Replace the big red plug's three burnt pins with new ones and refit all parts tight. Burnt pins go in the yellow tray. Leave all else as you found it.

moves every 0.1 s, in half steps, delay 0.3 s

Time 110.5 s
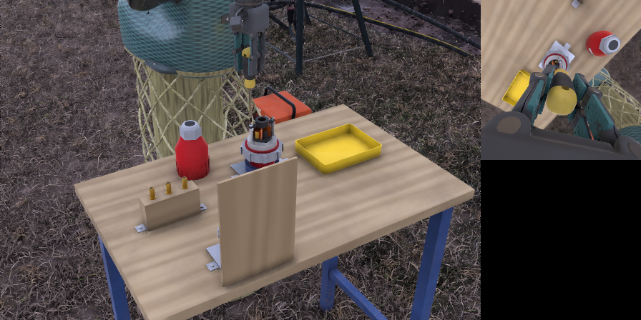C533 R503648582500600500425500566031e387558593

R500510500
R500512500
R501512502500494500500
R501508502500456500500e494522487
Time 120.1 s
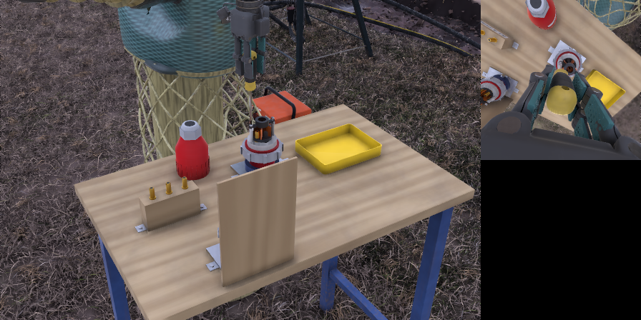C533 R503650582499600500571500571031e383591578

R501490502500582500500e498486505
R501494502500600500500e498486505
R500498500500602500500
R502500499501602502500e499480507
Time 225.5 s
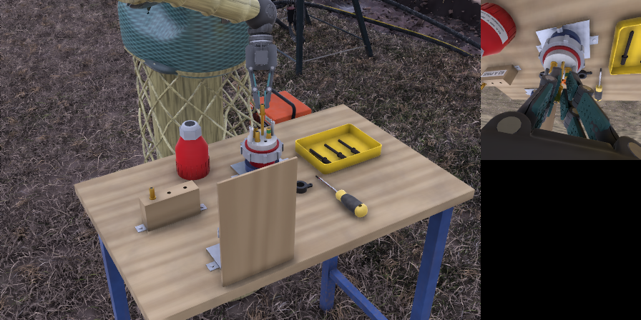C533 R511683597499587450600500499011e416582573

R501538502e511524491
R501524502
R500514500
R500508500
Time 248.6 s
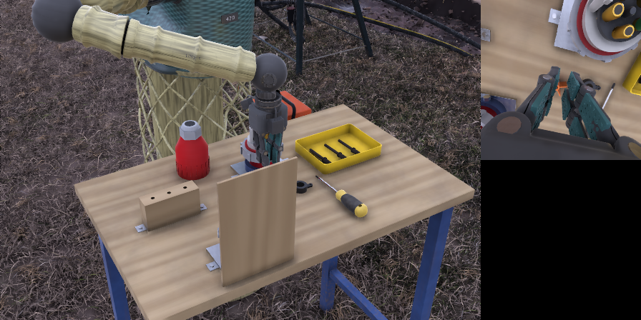C533 R513706558500600501588500547016e398612568

R501504502
R500500500500500500500
hold
hold
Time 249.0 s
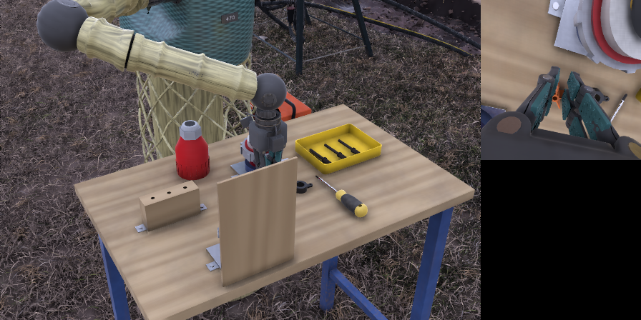C533 R513713558500600500588500547016e399615568

R501514502
R501528502
R501532502500498500500
R501524502
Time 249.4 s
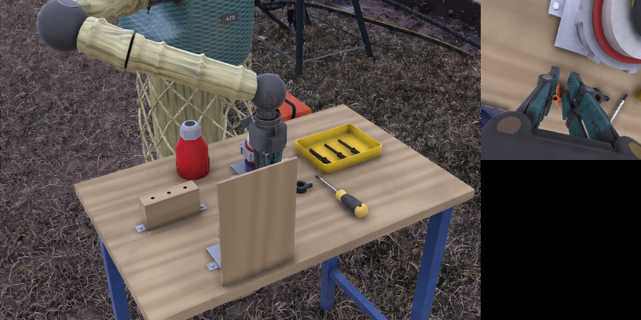C533 R513714558500600500588500547016e400615568

R501510502
hold
R503498501500500500484
hold
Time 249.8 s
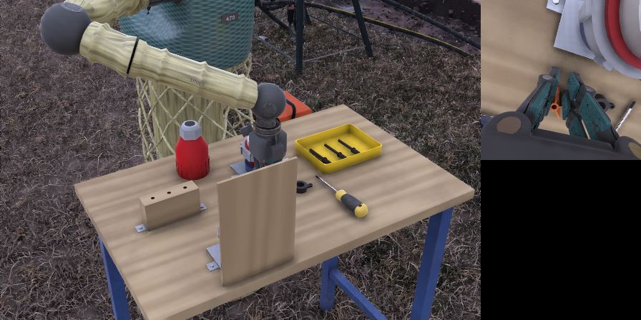C533 R513719558500600500588500548016e401617567

R500500500
Re500506500
hold
hold
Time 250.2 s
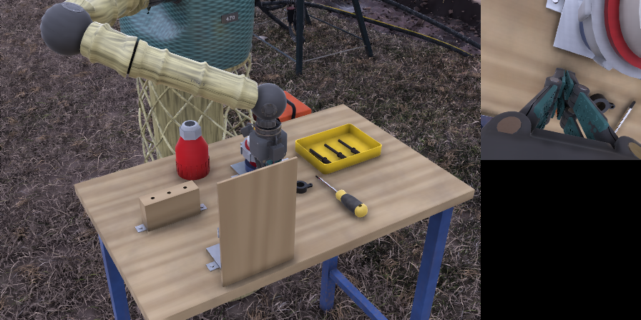C533 R513719558500600500588500548002e401617567

hold
R501488502
R501470502
R501440502e489476505
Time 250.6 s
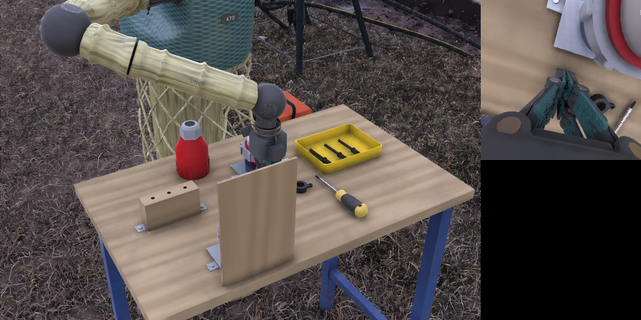C533 R513719558500600500588500548001e401618567

R500412500e484468507
R500388500e483456510
R501380502e483450512
R500392511e488452512
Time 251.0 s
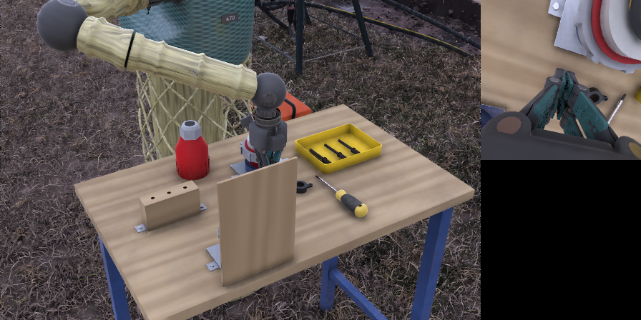C533 R513707558500600500588500548001e398613568

R497412523e485464511
R490438551e481474511
R485458579e481478511
R482474605e478482510
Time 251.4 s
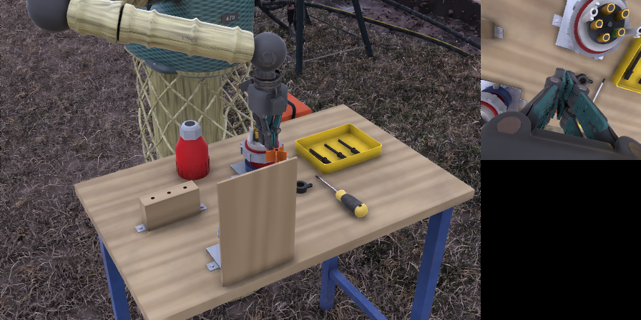C533 R513684561500600500588500548001e394603571

R479486617501502502500e484486507
R482500609e491492504
R485510588e498500501
R491520557e504504498
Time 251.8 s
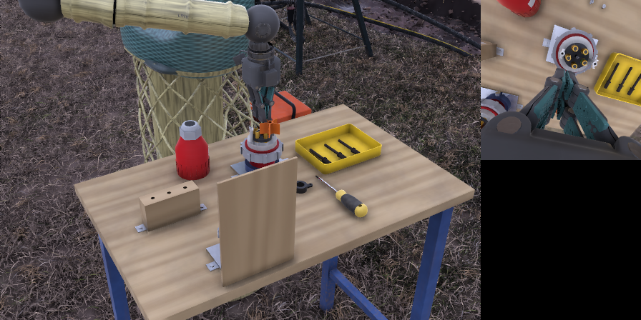C533 R508677581500600499588500548001e390599573

R495524528
R499518512
hold
hold
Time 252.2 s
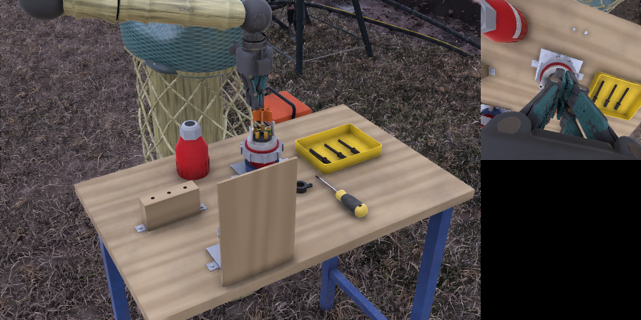C533 R506680594500600500588500547001e390599573

hold
R500502500
R499506498
R499508498
R500508500
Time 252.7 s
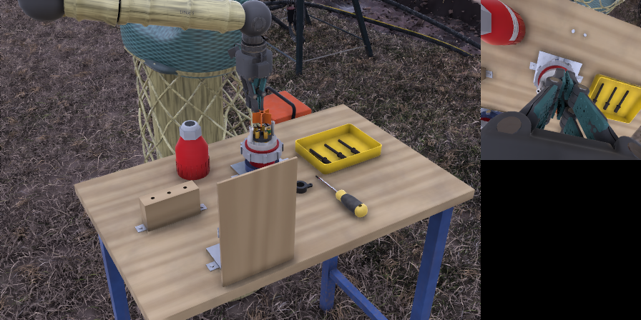C533 R506682595500600500588500547001e390599573

R501510502
R501510502
R500510500
R500510500
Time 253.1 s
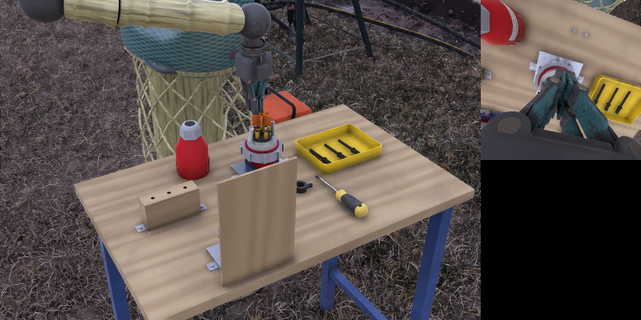C533 R506683595500600500588500547001e390600573

R501510502
R501510502
R501510502
R501510502
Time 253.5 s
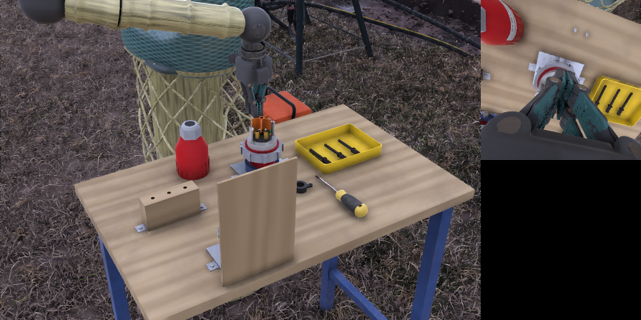C533 R506686595500600500588500547001e390601573

R502510499
R502510499
R501510502
R501508502e501512497
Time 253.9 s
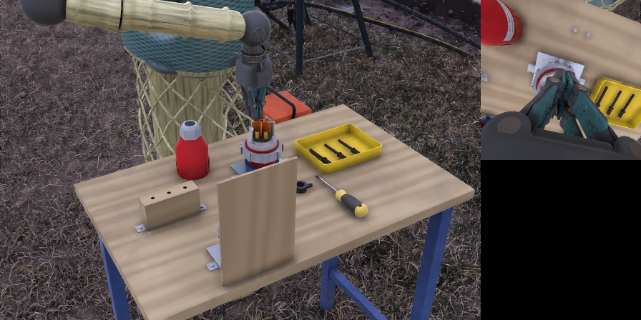C533 R506688595500600500588500547001e391601572

R500508500
R500508500
R500506500
R501504502
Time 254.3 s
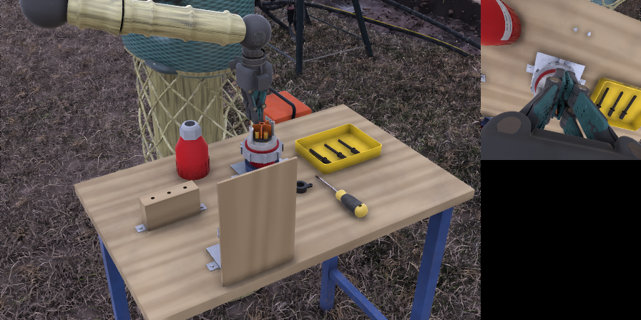C533 R506690595500600500588500547001e391603572

R501500502
hold
hold
hold
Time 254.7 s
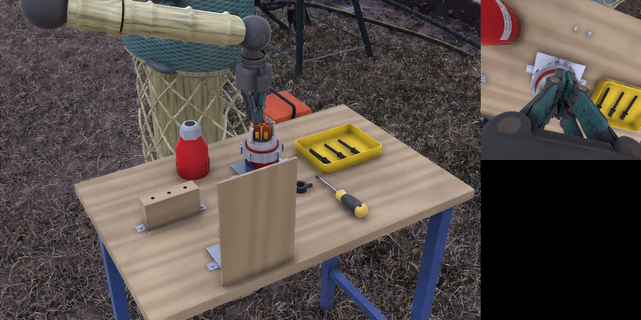C533 R506691595500600500588500547001e391603572

hold
hold
R500500500500500500510
R500500500500500500508
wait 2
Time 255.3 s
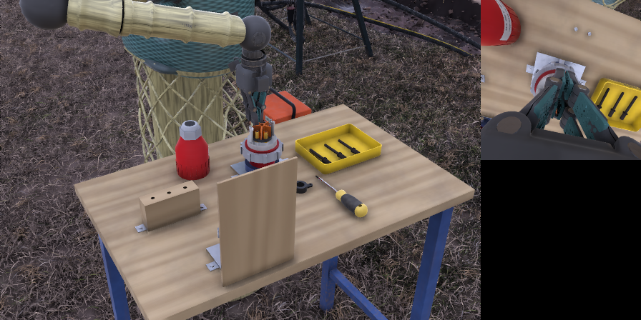C533 R506691595500600500588500547001e391603572

R501498502
R501484502
R502470499500502500500
R507466492500512500500
R519472483500526500536
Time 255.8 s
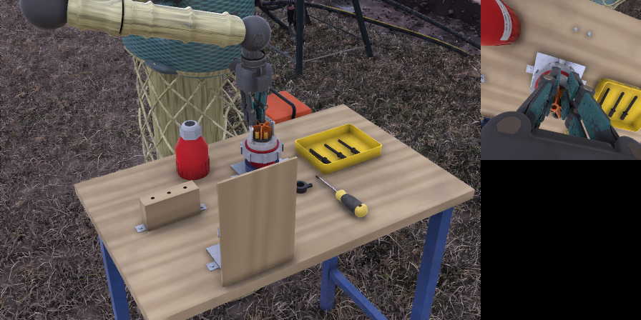C533 R506691595500600500588500547014e391603572

R534484465500550500500e526492495
R548496450500572500500e540496491
R554500440500584500500e546494490
R557500437500588500500e553490491
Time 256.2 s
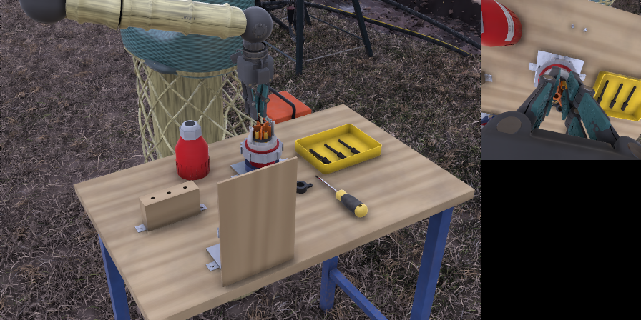C533 R507684593500600500592500538017e392600572

R557506437500590500500e553492491
R557518437500590500500e555500490
R553548438498584501500e560514488
R548580445498576501500e561530485
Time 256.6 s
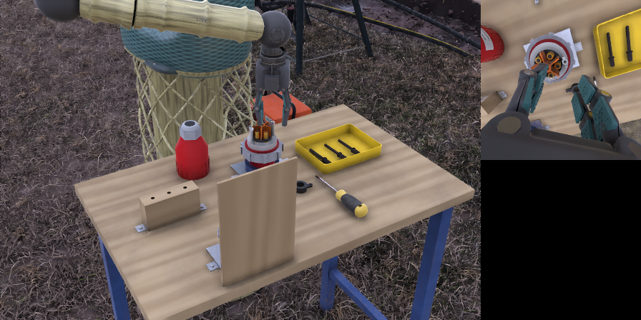C533 R520684579500600500596500471050e405598570

R537600457500562500500e555540486
R529602467499546498500e545544488
R516580482497526499500e529540491
R506554493497510499500
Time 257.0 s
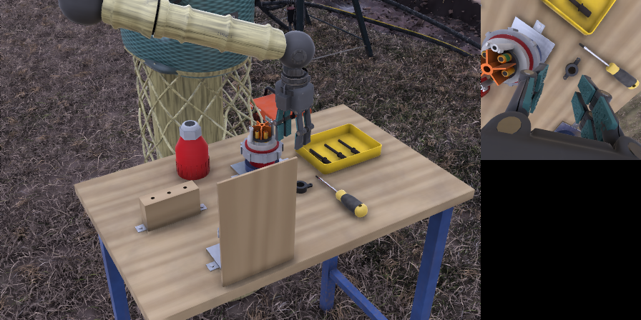C533 R530694567499600501566501425050e415601568

R500528500
hold
hold
hold
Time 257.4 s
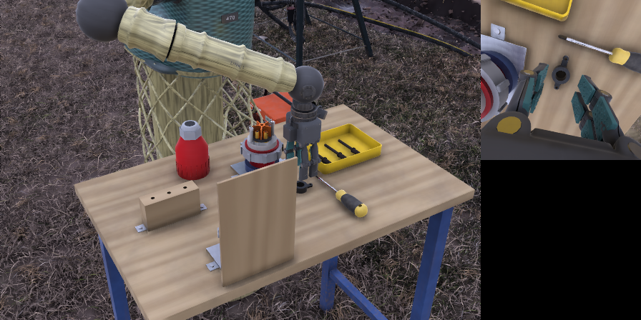C533 R534711562499600500547501412050e422609566

R500516500
R502532499500502500500
R502544499
R500544500e507526497
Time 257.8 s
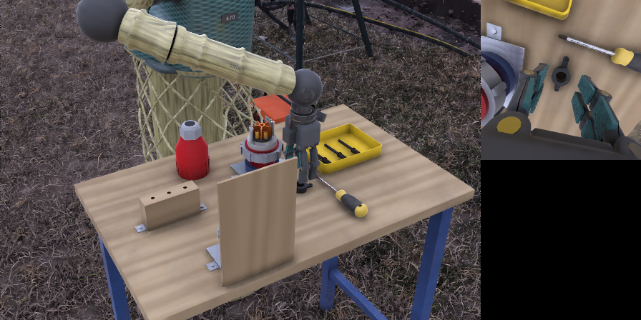C533 R534713562500600500547500412050e422610566

R500534500
R501522502
R501508502
hold
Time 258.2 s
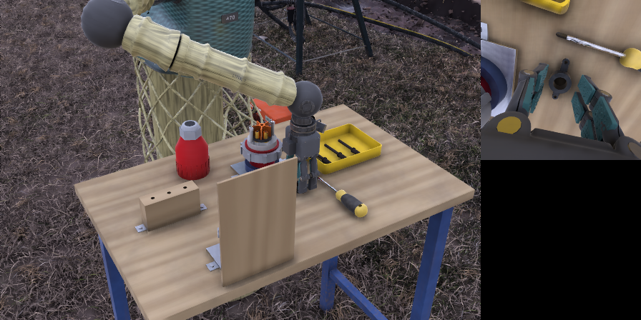C533 R534722562500600500547500412050e425615565

hold
R500500500500500500477
hold
hold
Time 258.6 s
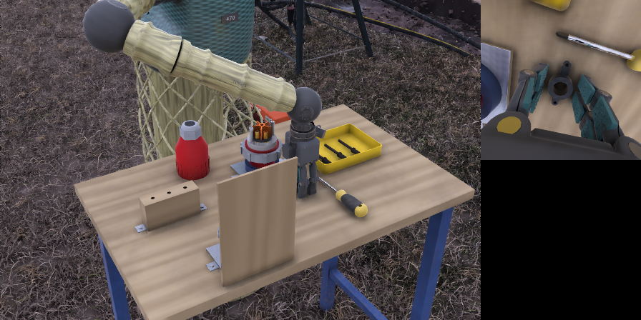C533 R534724562500600500547500412050e425615565

hold
hold
hold
hold
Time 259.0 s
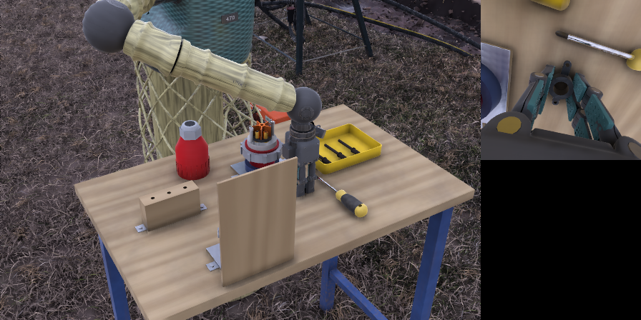C533 R534724562500600500547500412031e425615565

R500490500
R500474500
R501448502e488476503
R499426503e485468505
R494414507e475458507
R487412515e471458509
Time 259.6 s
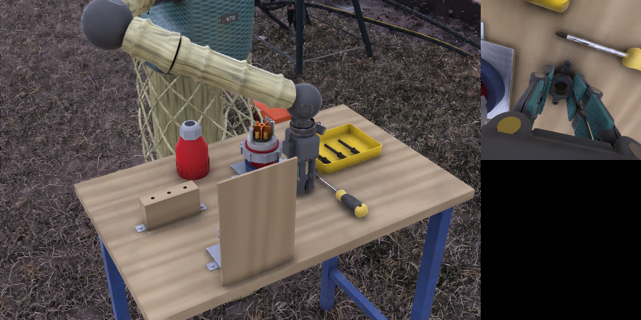C533 R534720562500600500547500412031e424614565

R475406527e459454512
R464400536e448452515
R450408549e438456517
R440426560e434462519
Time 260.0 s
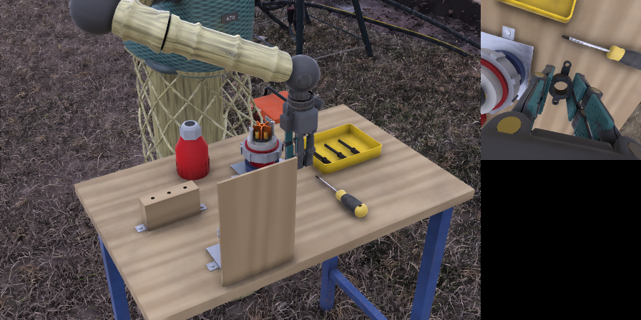C533 R532702564500600500547500412031e419605566

R437458564e433478517
R440488560503498501500e442494513
R457510541e461506507
R477520521
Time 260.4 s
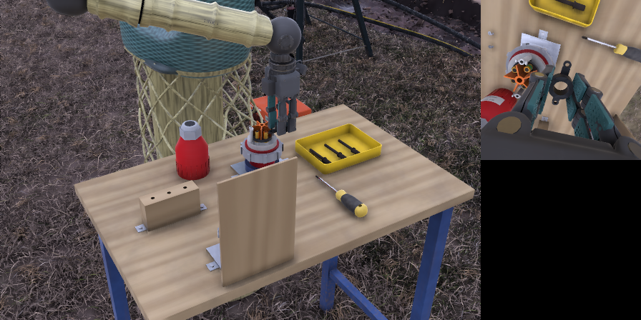C533 R519683577501600499546499411031e402595571

R493518510
hold
hold
hold
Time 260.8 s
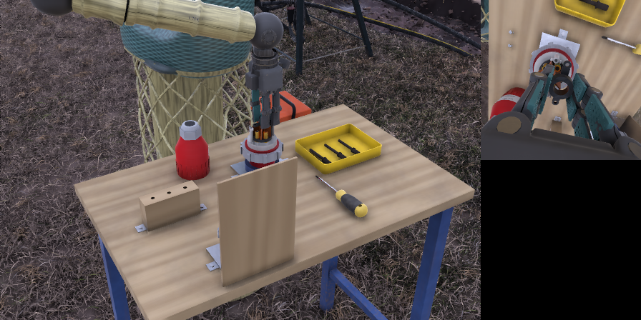C533 R513686583500600500547500412031e397596572

R494502507
R491504513
R490504516
R491506515
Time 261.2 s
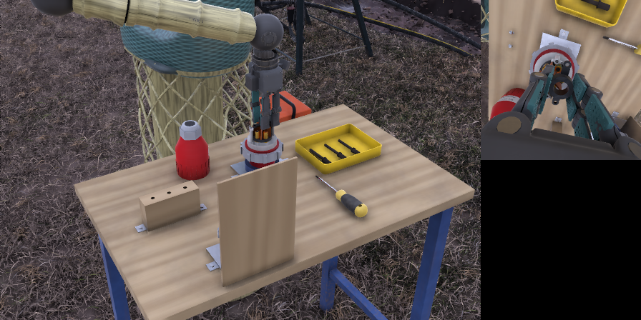C533 R512686584500600500547500412031e396596572

R497508508
R501508502
R501506502
hold
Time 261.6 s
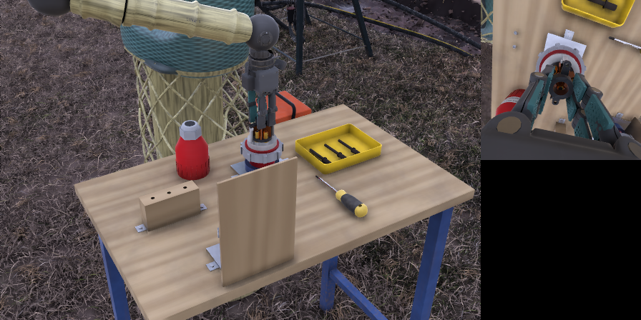C533 R510687586500600500547500412031e395596572

hold
R500500500500500500515
hold
hold
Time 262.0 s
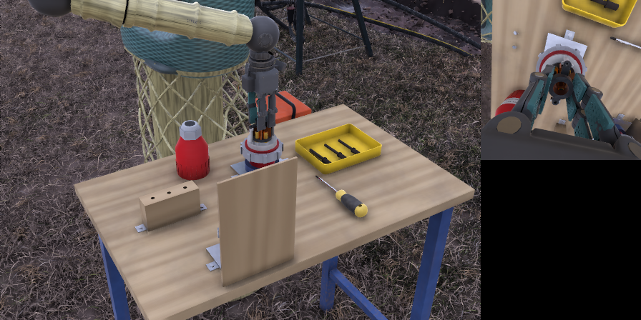C533 R510688586500600500547500412031e395596572

hold
R503490501
R503476501e495494502
R500466511500502500500e495490504
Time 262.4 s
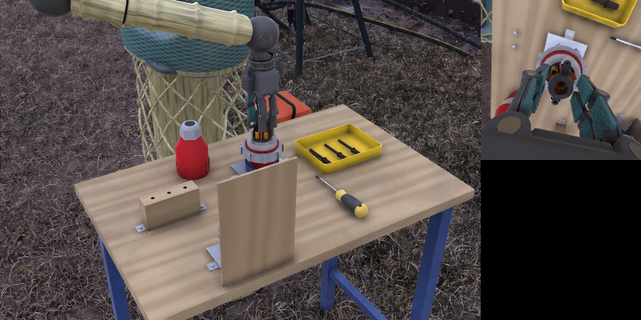C533 R510688586500600500547500412046e395596572

R499464527500508500500e501484506
R500476557498516501476e506480504
R502494591500524500500e522482501
R501520609501530502500e537488494
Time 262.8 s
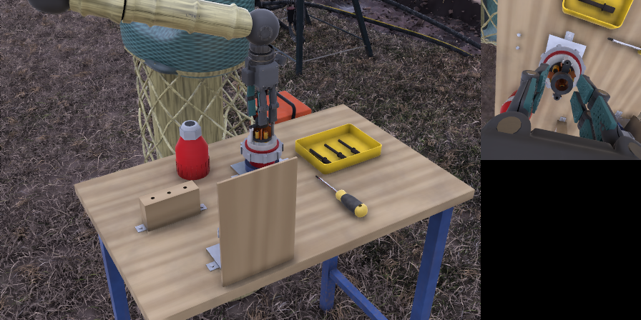C533 R510683588500600500546500411046e395595573

R500550607501530502500e551502488
R500580592503526501500e558520483
R500600572502520499500e561538479
R499602551502514499500e554548480
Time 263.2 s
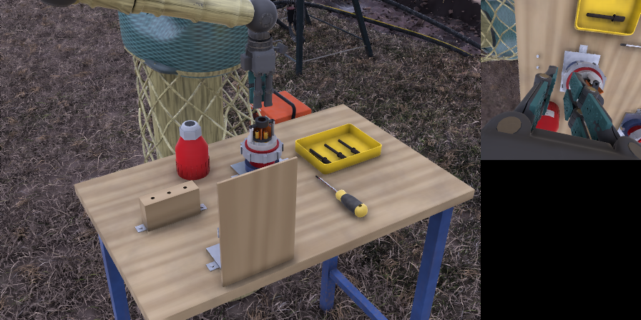C533 R510684607500600499528499404022e399591573

R500594529e540552482
R499578512500502500500e529546487
R499560503e520536491
R501538502e511524495
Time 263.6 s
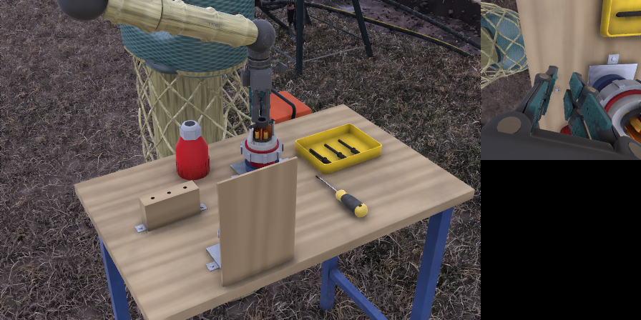C533 R510705621500600500515500401022e412598569

R501516502
hold
hold
hold
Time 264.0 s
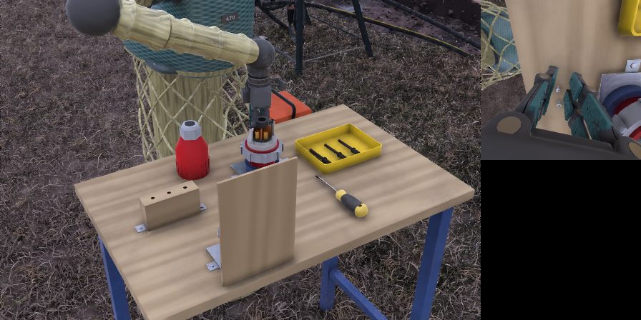C533 R510717622500600500515500401022e417606566

R502512499500500500496
R503522497
R501524497
R500520500
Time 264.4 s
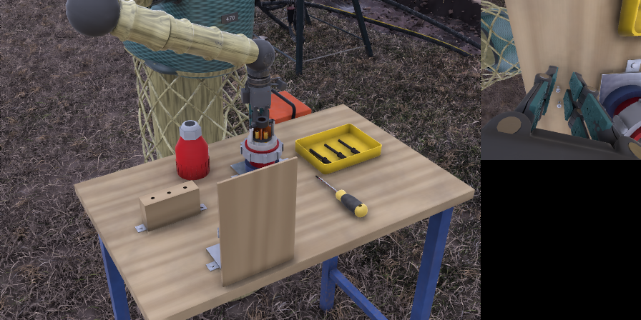C533 R510718622500600500515500401022e418607566

R501512502
R501504502
hold
R501500502500500500482
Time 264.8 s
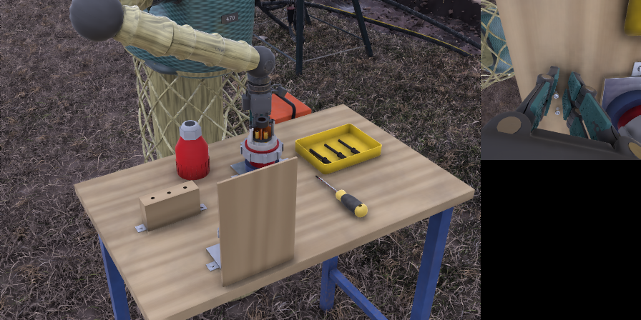C533 R510722621500600500515500401018e419609566

hold
hold
R500500500
hold
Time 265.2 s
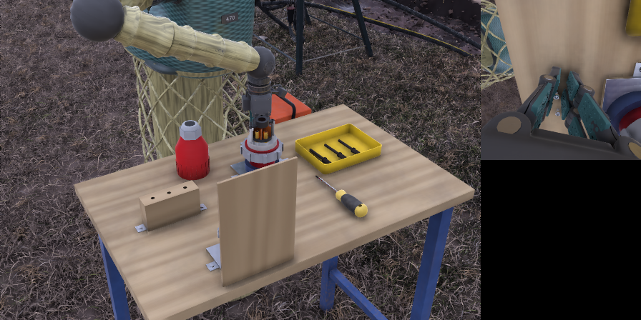C533 R510722622500600500515500401008e419609566

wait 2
R501488502
R501474502e487490501
R500448500e480474505
R499426498e475456509
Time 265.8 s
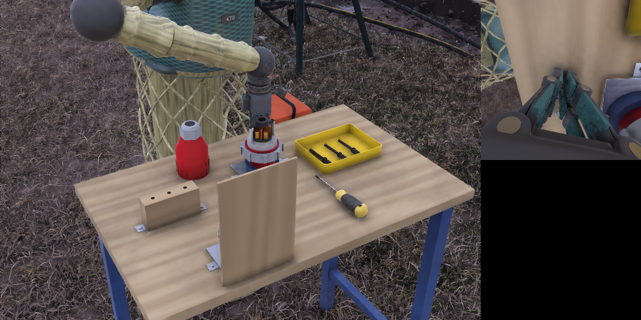C533 R510722622500600500515500401008e419609566

R507412490e473446512
R512410483e474450514
R518402468e470448516
R524400452e473450517
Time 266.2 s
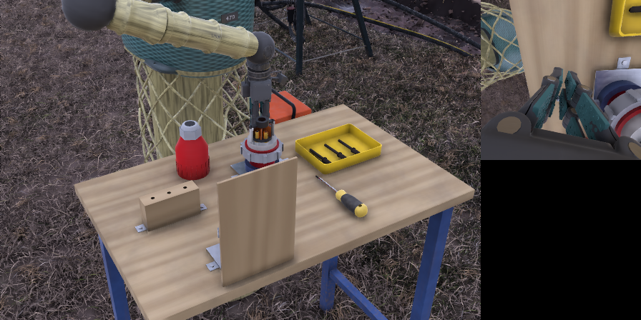C533 R511707621500600500515500401008e414600568

R535412432e482464513
R543434417500500500500e494478507
R548466408e509492500
R545490411e518504496
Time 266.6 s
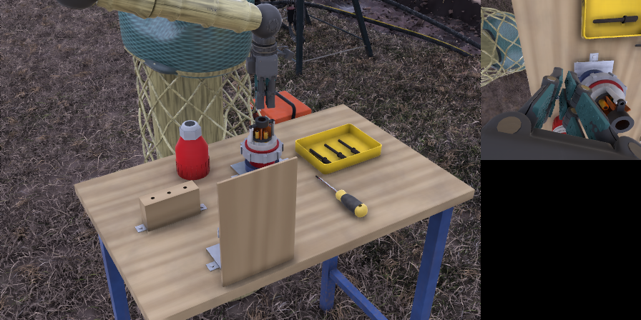C533 R516686611500600500515500401008e408591571

R533506437496500500500e520508495
R519510465493500499500
R508508488
hold
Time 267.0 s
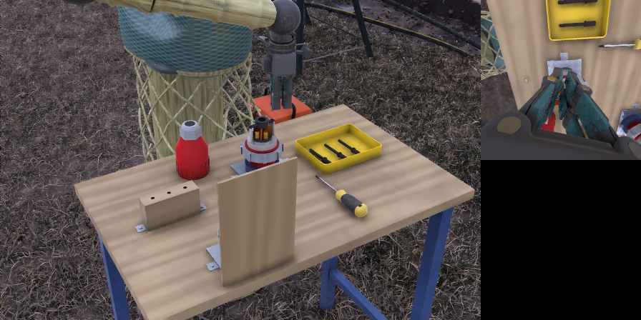C533 R524681594500600501515501401008e410590571

hold
hold
R500500500
R497502499
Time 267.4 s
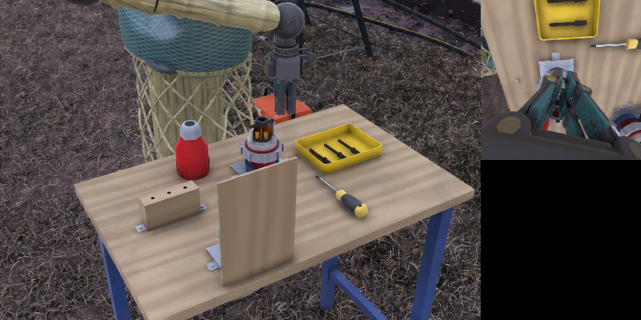C533 R526683591500600498515498401008e412590571

R493502499
R491502500
R489502500
R491506500
R494508501
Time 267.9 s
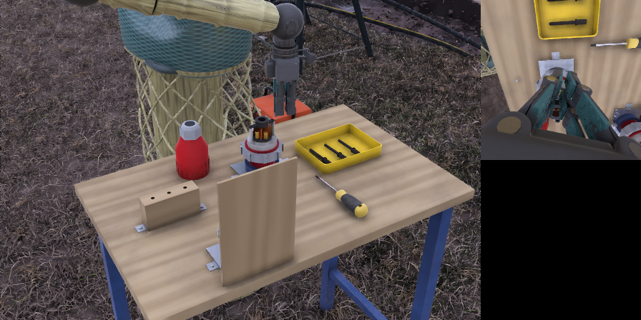C533 R525683591500600498515498401008e411591571

R497510499
R500510500
R501510502
R500500500
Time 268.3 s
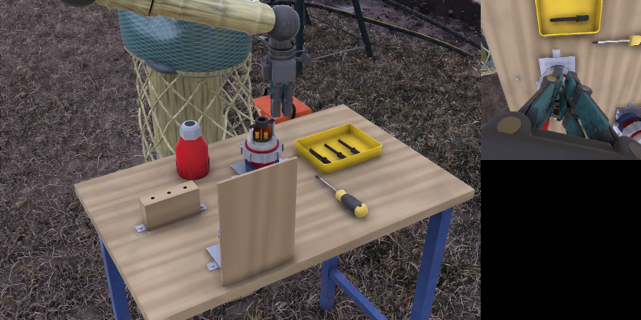C533 R523684591500600498515498401008e409591571

hold
R500500500
hold
hold
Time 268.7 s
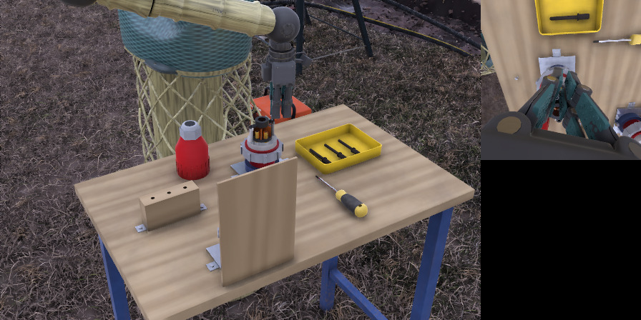C533 R523685591500600497515498401008e410591571

hold
hold
R501498502
R500498504
R502502504
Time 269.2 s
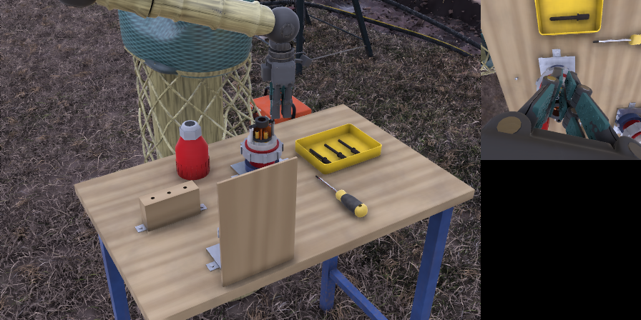C533 R523685591500600498515498401008e410591571

R501506502
R500508500
R500508500
hold
hold
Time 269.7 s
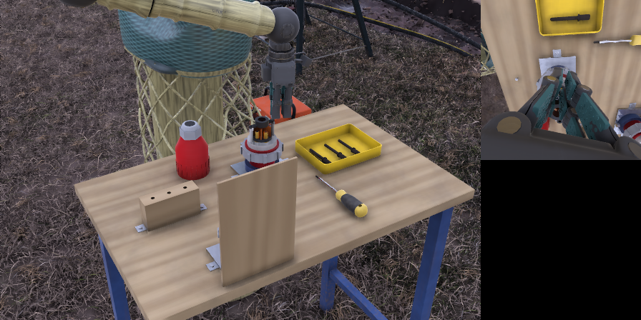C533 R523686591500600498515498401008e410591571

hold
hold
hold
hold
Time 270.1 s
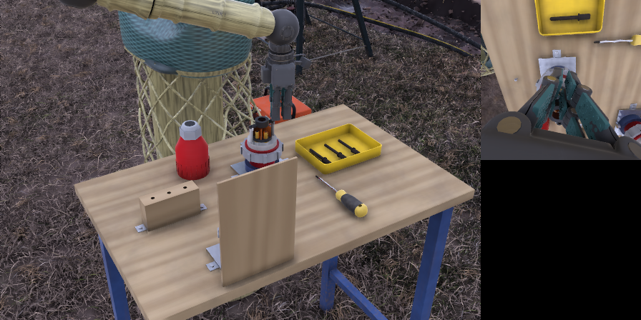C533 R523686591500600498515498401007e410592571

hold
R500500500500502500500
R501500497500510500500
R501500497500520500500
R501500493500536500500
R500502491500548500500e503496501
